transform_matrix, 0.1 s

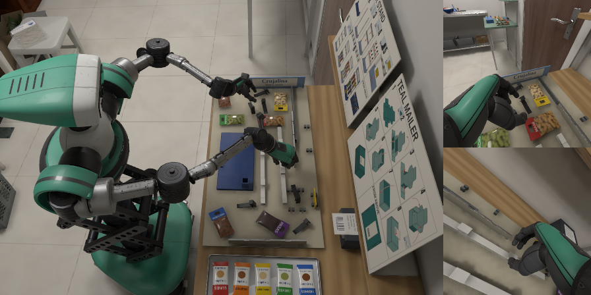R 668 95 872, -1 0 -100, 100 2 0, 25, tips 15 27 124, 23 67 125, 6 67 125, -10 40 66, -21 39 60. L 557 371 944, 58 0 -81, -1 -100 0, 22, tips 15 -21 124, 15 -73 126, 6 -43 74, -10 -40 66, -21 -39 60. Base. Camera 575 -680 2079, -10 57 -82, 100 6 -7
right matrix: -0.021 1.000 -0.005 0.668 1.000 0.021 0.003 0.095 0.003 -0.005 -1.000 0.872; gripper: 0.025; thumb: 0.015 0.027 0.124; index: 0.023 0.067 0.125; middle: 0.006 0.067 0.125; ring: -0.010 0.040 0.066; little: -0.021 0.039 0.060
left matrix: 0.814 -0.012 0.581 0.557 -0.011 -1.000 -0.005 0.371 0.581 -0.003 -0.814 0.944; gripper: 0.022; thumb: 0.015 -0.021 0.124; index: 0.015 -0.073 0.126; middle: 0.006 -0.043 0.074; ring: -0.010 -0.040 0.066; little: -0.021 -0.039 0.060
base: 0.000 0.000 0.000

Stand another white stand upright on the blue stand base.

right matrix: -0.025 1.000 0.008 0.669 1.000 0.025 0.002 0.094 0.002 0.008 -1.000 0.854; thumb: 0.015 0.026 0.124; index: 0.024 0.067 0.125; middle: 0.006 0.067 0.126
left matrix: 0.814 -0.012 0.580 0.557 -0.011 -1.000 -0.005 0.371 0.580 -0.003 -0.814 0.943; index: 0.015 -0.072 0.126; little: -0.021 -0.039 0.059
